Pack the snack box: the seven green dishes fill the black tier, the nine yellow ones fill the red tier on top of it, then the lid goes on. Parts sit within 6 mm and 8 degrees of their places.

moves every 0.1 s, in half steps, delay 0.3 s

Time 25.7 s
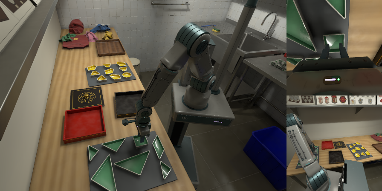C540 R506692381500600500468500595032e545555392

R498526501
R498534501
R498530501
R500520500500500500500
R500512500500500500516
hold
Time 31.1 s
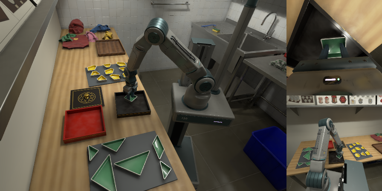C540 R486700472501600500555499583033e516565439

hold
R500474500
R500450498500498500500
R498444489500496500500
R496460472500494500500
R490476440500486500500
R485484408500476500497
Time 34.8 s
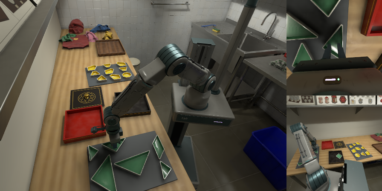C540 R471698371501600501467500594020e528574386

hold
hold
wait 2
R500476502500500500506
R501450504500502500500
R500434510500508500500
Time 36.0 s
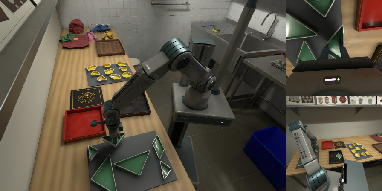C540 R471687375501600501475500597035e532568388

R496500629500590500500
R496500629500590500500
R496498629500588500500
R496500627502588499500
R496500629502590499500
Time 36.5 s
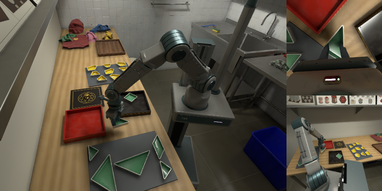C540 R470685407501600500552500585035e530563398

R496500629502590500500
R496500629500588502500
R496502629500588502500
R494506628502588500500
R494510626502588500500
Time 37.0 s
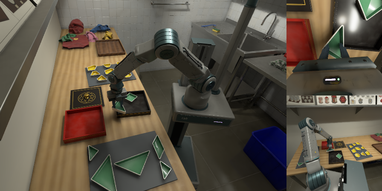C540 R468685439501600500597499524035e522566406

R497510615502580500500e457542535
R499510598500568502500
R499508565500546500500
R499504537502526500500
R499500514502510500500
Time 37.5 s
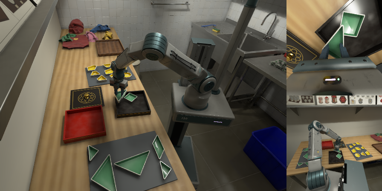C540 R467687469500600500589499455035e512574416

R500500502
hold
hold
hold
hold
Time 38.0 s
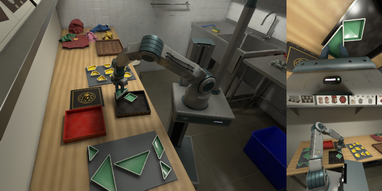C540 R467688474500600500583500444035e510576418

R502512500498500500500
R502524499498502501500
R502536500
R502536500
R502536500
R500530500
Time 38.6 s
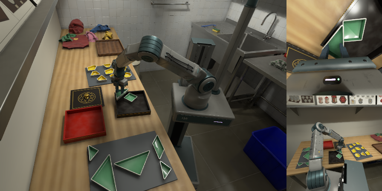C540 R467691473500600499583500444035e509578419

R500522500
R500514500
R500508500
hold
R500502500
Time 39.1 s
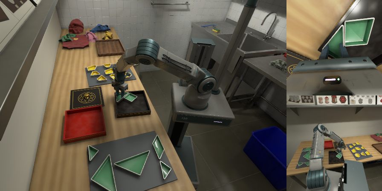C540 R467699473500600499583500444035e506582420

R500502500500500500490
R500502500500500500490
R502502500500500500497
hold
hold
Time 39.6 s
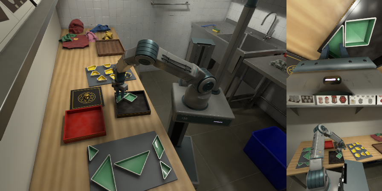C540 R467699473500600499583499444025e506583420

hold
R500474500
R500450498
R505444489500498500500
R512460474500494500500
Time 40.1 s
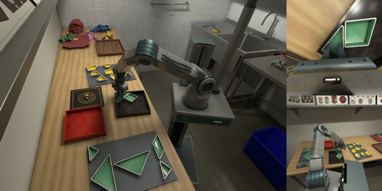C540 R467698473500600499583499444022e506582420

R526476443500486500500
R540484413500478500497
R554492390500474500500
R559496383500472500497
R562500381500472498500
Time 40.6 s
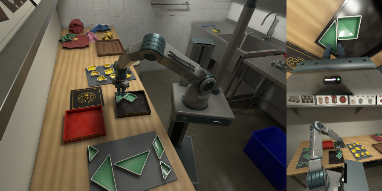C540 R472689463499600499587500451019e515572413

R564500382500470498497
R565500384500470498500e565468446
R567500385500470500497e568470451
R567500385500472500500
R569500385498472500500
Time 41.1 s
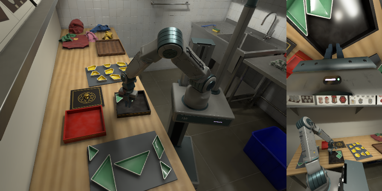C540 R488688434500600499597500475013e530561399

R571500387498472500500
R572500388500472500500
R574500388500472500500
R576502389500470500500
R576506391500470500500
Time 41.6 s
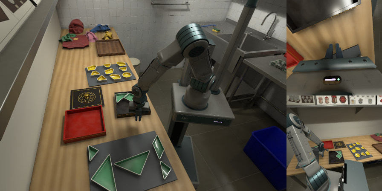C540 R505688406500600499600500499009e548555389

R577510393500472498500
R573512402500474498500
R561512418500478500500
R542508446500484500500
R524504471
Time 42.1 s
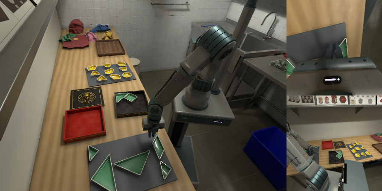C540 R524690379500600500597500524009e565554380

R509502488
hold
hold
hold
R501512502498498500500
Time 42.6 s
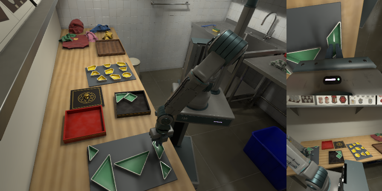C540 R530691372500600500595500530009e571555377

R503526505
R503534505499500498500
R501530502
R500522500
R500512500500500500517
R500506500
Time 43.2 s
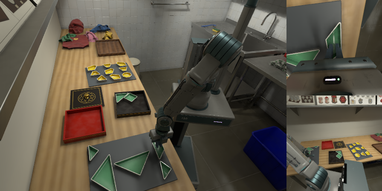C540 R531696372501600499595499531009e565557376

hold
hold
hold
hold
hold
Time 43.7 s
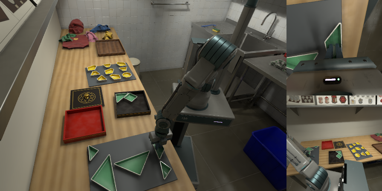C540 R531699372501600499595499531018e563558375

hold
R500472500500500500506
R498448501
R494436509
R482446524
R457460551500502500500
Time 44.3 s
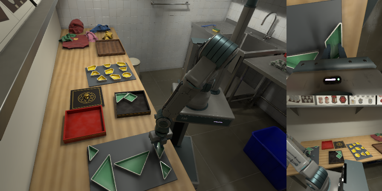C540 R531696372501600499595499531024e564558376

R434474577502504500500
R419488598502504500500
R411496602500504500500
R412500606500506500500
R412500608
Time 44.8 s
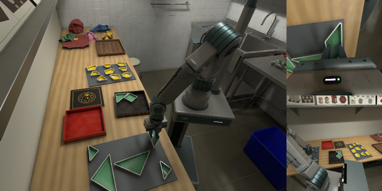C540 R519685386501600500596499529024e563551385

R416498609501504502500
R415500611501506502500
R417500612
R417502612500506500500
R418504610
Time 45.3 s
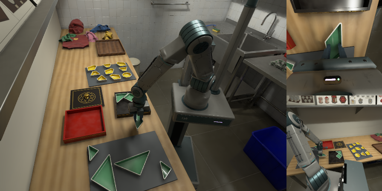C540 R497685413500600499597500525024e544554395

R420508610502506500500
R428512600
R440512586501504502500
R461508558
R479504534
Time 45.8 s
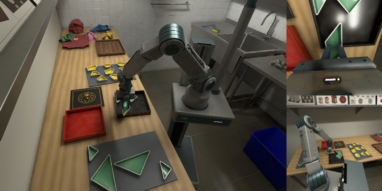C540 R477687440501600500598499521025e525563406

R491500510500500500500
R498500501
hold
hold
hold
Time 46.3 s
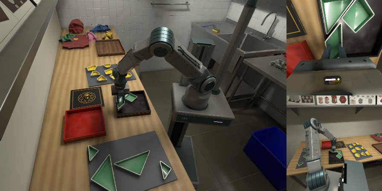C540 R471688448500600500598500520025e520566411

R500512502
R501526504499500498500
R501536502
R500536500
R500534498
R500530500
